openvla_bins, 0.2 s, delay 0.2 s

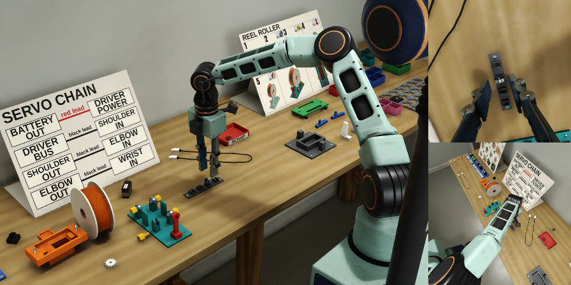R -16 68 1689, 2 85 53, 69 37 -62, 34. Camera 995, 0 -86 -51

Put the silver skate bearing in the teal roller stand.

128 128 128 127 128 128 63
